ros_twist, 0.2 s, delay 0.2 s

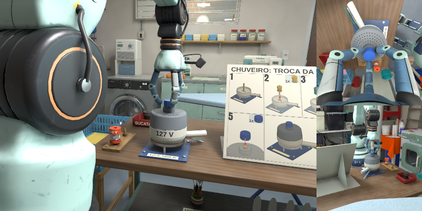R 380 70 955, 0 0 -100, -98 18 0, 39, tips 0 -27 146, 24 14 147, -24 14 147. Base. Camera -176 -263 1079, 81 54 -21, 56 -83 2

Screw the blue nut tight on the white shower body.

twist: {linear: {x: 0.000, y: 0.000, z: 0.000}, angular: {x: 0.04, y: -0.02, z: -0.07}}
gripper: {position: 0.033}
thumb: {thumb_x: 0.000, thumb_y: 0.029, thumb_z: -0.001}
index: {index_x: -0.019, index_y: -0.014, index_z: 0.000}
middle: {middle_x: 0.024, middle_y: -0.014, middle_z: 0.000}
cmd_vel: {linear: {x: 0.000, y: 0.000}, angular: {z: 0.00}}
